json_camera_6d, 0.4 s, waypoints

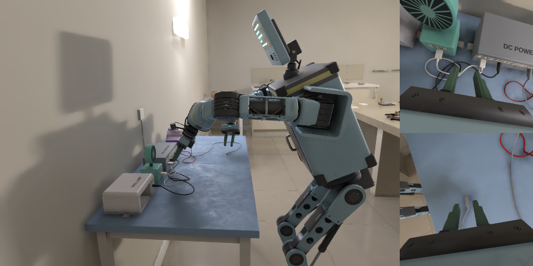R 172 67 1612, -18 93 -33, -93 -5 36, 30. L -115 113 1304, -48 83 29, 14 -25 96, 34. Base. Camera 519, -4 -97 -24
{"right": {"position": [0.172, 0.067, 1.612], "rotation": [-0.317, -0.367, -0.875, -0.932, -0.052, 0.360], "gripper": 0.030}, "left": {"position": [-0.115, 0.113, 1.304], "rotation": [-0.867, -0.498, -0.002, 0.141, -0.250, 0.958], "gripper": 0.034}, "base": [0.000, 0.000, 0.000]}

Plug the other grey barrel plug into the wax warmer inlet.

{"right": {"position": [0.166, 0.112, 1.607], "rotation": [-0.358, -0.370, -0.857, -0.911, -0.063, 0.407], "gripper": 0.024}, "left": {"position": [-0.115, 0.114, 1.304], "rotation": [-0.867, -0.498, -0.002, 0.141, -0.250, 0.958], "gripper": 0.034}, "base": [0.000, 0.000, 0.000]}
